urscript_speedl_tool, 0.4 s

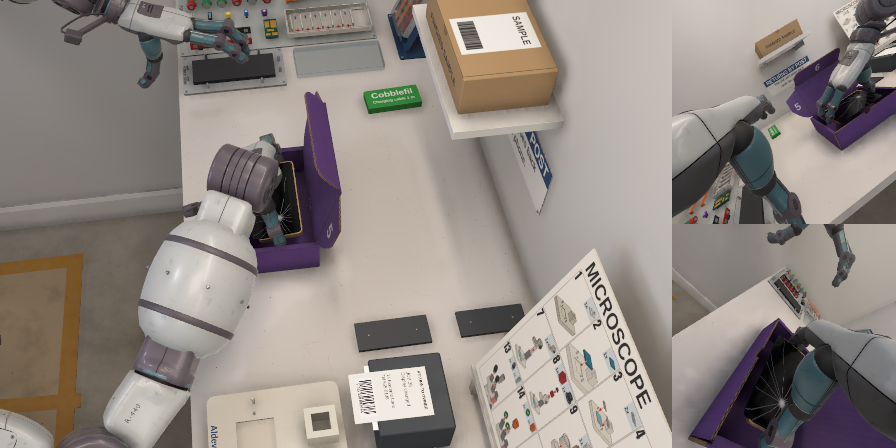R -103 1069 841, 29 95 8, -14 -4 99, 119, tips 22 -31 143, 30 143 146, 7 143 147. L -251 986 1060, 36 93 -10, -93 37 5, 119, tips 21 44 130, 30 -160 130, 6 -160 131. Base. Camera 1132, 0 81 59, 100 0 0

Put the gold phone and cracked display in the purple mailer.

speedl(in_tool([0.022, -0.004, 0.081, -0.02, 0.13, 0.01]), a=5) # right
rq_move(0) # right
set_thumb([0.000, 0.000, 0.000]) # right
set_index([0.000, 0.000, 0.000]) # right
set_middle([0.000, 0.000, 0.000]) # right
speedl(in_tool([0.000, 0.000, 0.000, 0.00, 0.00, 0.00]), a=5) # left
rq_move(0) # left
set_thumb([0.000, 0.000, 0.000]) # left
set_index([0.000, 0.000, 0.000]) # left
set_middle([0.000, 0.000, 0.000]) # left
set_base([0.000, 0.000, 0.000])
